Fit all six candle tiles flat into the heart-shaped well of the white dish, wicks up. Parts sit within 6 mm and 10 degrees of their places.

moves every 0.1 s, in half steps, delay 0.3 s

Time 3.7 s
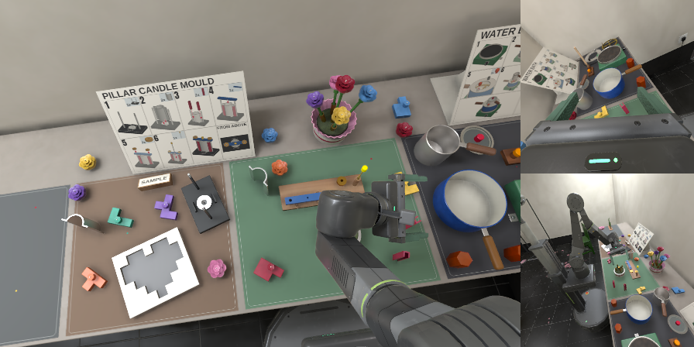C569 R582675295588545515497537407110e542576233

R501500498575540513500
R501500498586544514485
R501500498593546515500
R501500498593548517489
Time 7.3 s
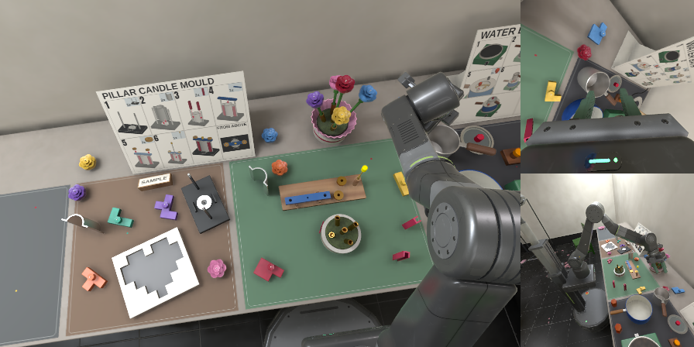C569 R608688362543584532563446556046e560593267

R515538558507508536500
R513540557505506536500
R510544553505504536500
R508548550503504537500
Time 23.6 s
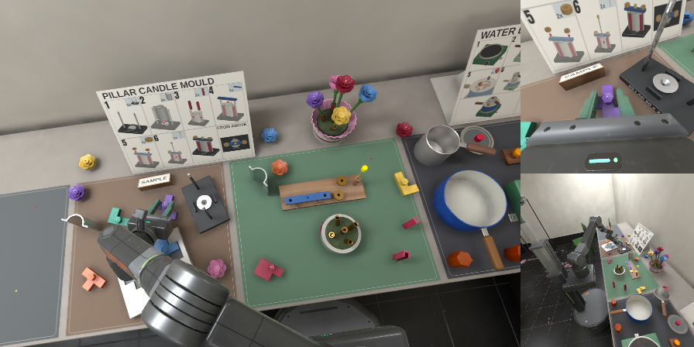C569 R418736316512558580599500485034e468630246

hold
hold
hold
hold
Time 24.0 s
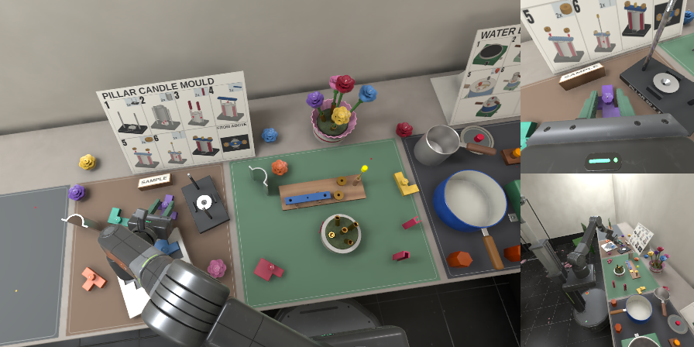C569 R418736316512559580599500485033e468629247

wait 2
R503484499
R502468496500498500500
R502454492500490500500
R501448485500480500500
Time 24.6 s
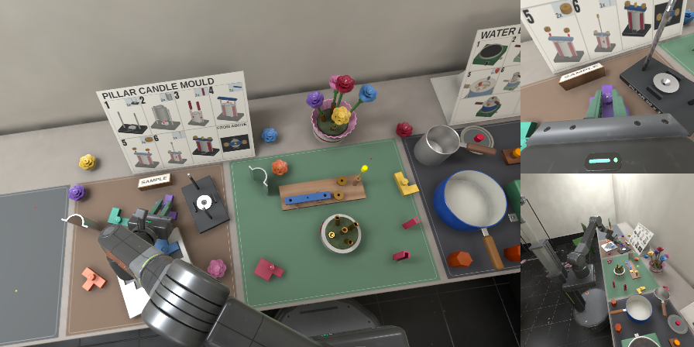C569 R418735316512559580599500485017e468629246

R499456479500470500500
R496472476498464499500
R495482473496464498500
R497484472496464498500
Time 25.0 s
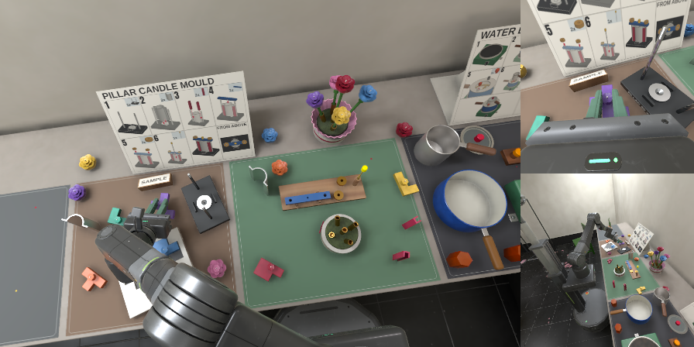C569 R418726314500559581600500500017e474618243

R498488471495464496500
R499490469493464497500
R499492469493464497500
R499494469493464497500
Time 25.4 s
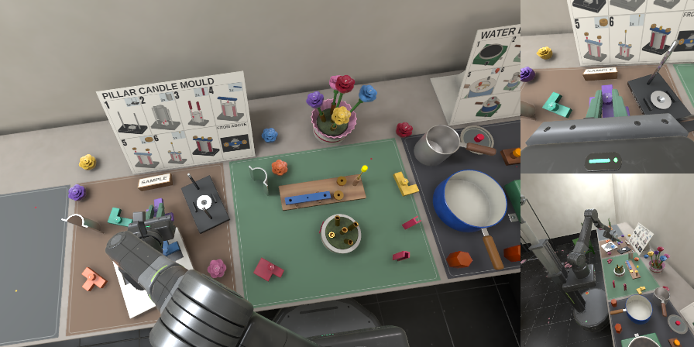C569 R416723308479562576596498528017e480610241

R498494466494464499500
R498494466494462499500
R500496467496462500500
R500496467497464501500
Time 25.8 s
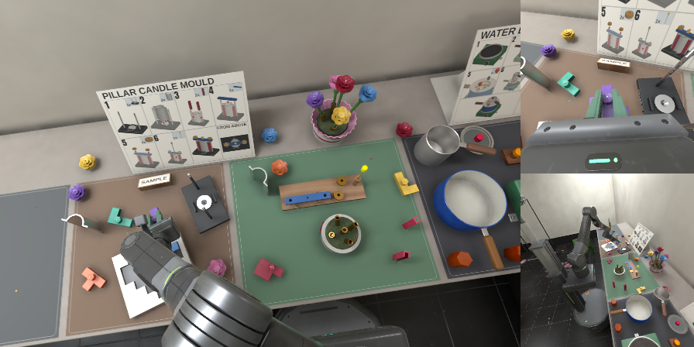C569 R416722301461566564585499553017e486604240

R499498464497464501500
R499496464497462501500
R504498464497462501500
R504498464499464502500
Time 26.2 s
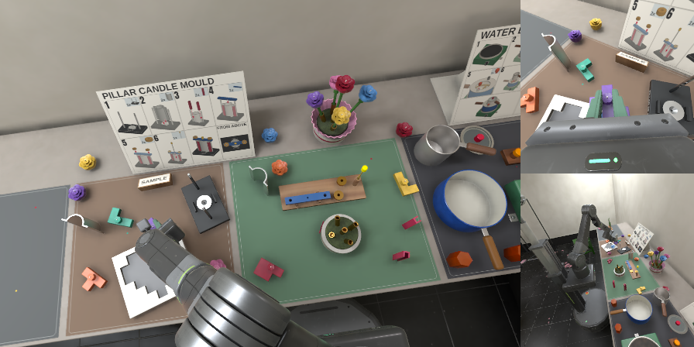C569 R415721293445567549566500575017e490600241

R502500463499464502500
R502498463498464504500
R502498463498462504500
R503498461500462504500
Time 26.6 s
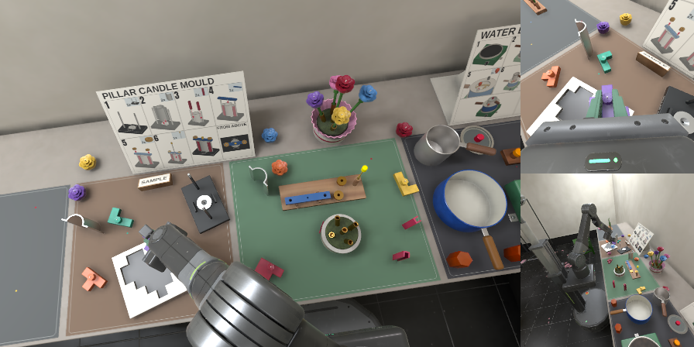C569 R415721285433567530542501591017e493598242

R504498462500464504500
R504498464501464507500
R502498463501464507500
R504498464501464507500
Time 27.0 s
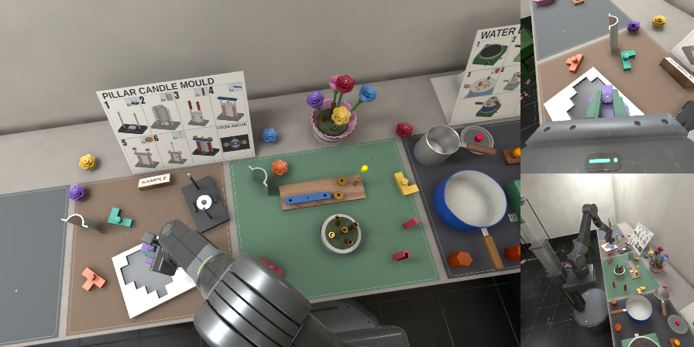C569 R415721277425565510515503599017e495599245

R504498462501464507500
R504500462501464507500
R507500461501464507500
R507502461500466504500
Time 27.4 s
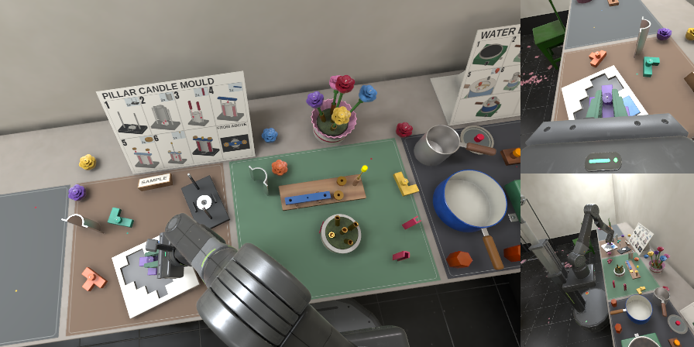C569 R416721269422561489487502599017e495601248

R506506459501470503500
R506510459502478501500
R506514472500488500500
R504516486
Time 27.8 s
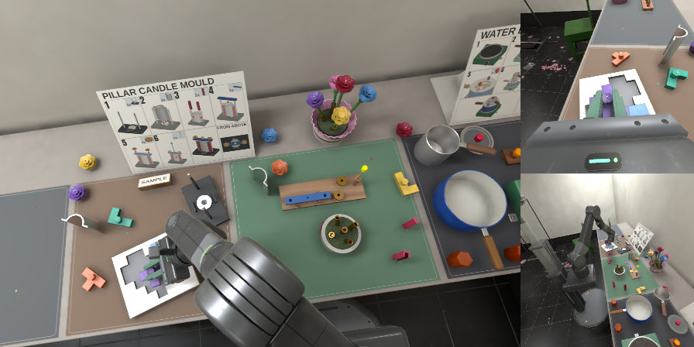C569 R417722261425558469462500593017e493603250

R502510496
R503502499500500500500
hold
hold
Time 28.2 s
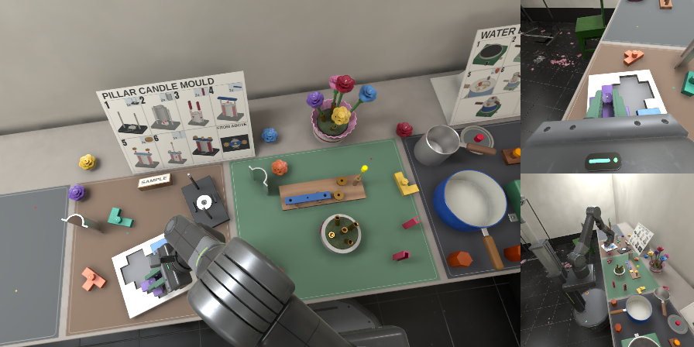C569 R417725257427558465457500590017e490605250

R499510497
R500520496
R500524496
R502522496
